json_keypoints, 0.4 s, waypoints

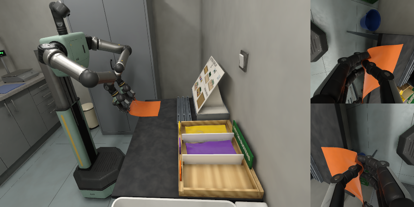R 440 -89 45, 43 2 -90, -90 -1 -43, 0, tips 0 -9 145, 23 -2 144, 0 7 149, -23 -2 145. L 435 98 46, 43 0 -90, 90 1 43, 0, tips 0 9 145, 23 6 143, 0 -8 148, -23 1 145. Base. Camera 877 -1228 682, -16 88 -45, 99 13 -11
{"right": {"points": [388.6, -90.6, 153.4, 449.2, -88.5, 49.4, 431.2, -88.8, 40.8], "thumb": [0.0, -9.0, 144.8], "index": [23.0, -2.1, 143.9], "middle": [0.0, 7.4, 148.7], "ring": [-23.0, -1.5, 144.8]}, "left": {"points": [383.4, 97.5, 154.4, 444.0, 97.9, 50.4, 426.0, 97.8, 41.8], "thumb": [0.0, 8.8, 145.0], "index": [23.0, 6.5, 143.4], "middle": [0.0, -7.8, 148.3], "ring": [-23.0, 1.3, 144.6]}, "base": [0.0, 0.0, 0.000]}

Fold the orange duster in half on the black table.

{"right": {"points": [376.1, -91.2, 172.7, 418.5, -90.7, 60.0, 399.2, -91.0, 54.5], "thumb": [0.0, 4.2, 138.1], "index": [23.0, -2.0, 143.9], "middle": [0.0, -6.5, 142.8], "ring": [-23.0, -4.7, 143.4]}, "left": {"points": [371.4, 96.5, 173.6, 413.2, 97.6, 60.7, 393.9, 97.5, 55.4], "thumb": [0.0, -4.3, 138.7], "index": [23.0, 6.6, 143.4], "middle": [0.0, 4.4, 143.6], "ring": [-23.0, 4.6, 143.4]}}
